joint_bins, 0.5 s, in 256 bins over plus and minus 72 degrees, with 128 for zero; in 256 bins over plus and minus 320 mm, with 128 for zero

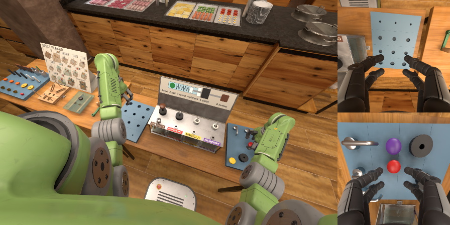R joints 24 0 55 38 143 113 -63, 506 -384 72, 0 0 -100, -100 -4 0, 46, tips 19 -31 146, 18 31 146, -18 31 147, -18 -31 146. L joints 28 -4 80 34 124 142 4, 486 415 230, 0 0 -100, 4 100 0, 44, tips 18 30 146, 18 -30 147, -18 -30 147, -18 30 147. Torso joints 777. Base. Camera 101 20 831, 52 16 -84, 28 -96 0

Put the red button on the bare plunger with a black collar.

128 131 121 126 132 120 133 93 128 128 128 128 128 128 128 128 128 128 128 128 128 128 128 128 128 128 128 89 128 128 128 128 128 128 128 128 128 128 128 128 128 128 128 128
